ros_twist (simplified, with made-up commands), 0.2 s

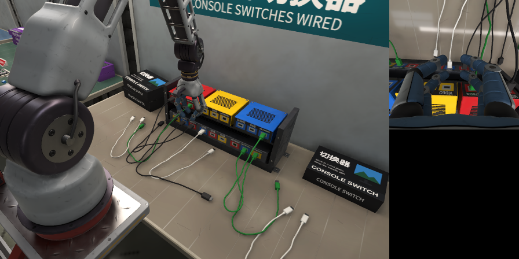R 700 75 977, 2 -2 -100, -6 100 -2, 24, tips 19 -20 146, 18 20 146, -18 20 146, -18 -19 146. Base. Camera 66 -386 1481, 66 46 -59, 58 -81 2

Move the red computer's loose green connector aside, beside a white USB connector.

twist: {linear: {x: -0.044, y: 0.214, z: 0.048}, angular: {x: 0.02, y: 0.01, z: 0.20}}
gripper: {position: 0.025}
thumb: {thumb_x: 0.000, thumb_y: 0.000, thumb_z: 0.000}
index: {index_x: 0.000, index_y: 0.000, index_z: 0.000}
middle: {middle_x: 0.000, middle_y: 0.000, middle_z: 0.000}
ring: {ring_x: 0.000, ring_y: 0.000, ring_z: 0.000}
cmd_vel: {linear: {x: 0.000, y: 0.000}, angular: {z: 0.00}}
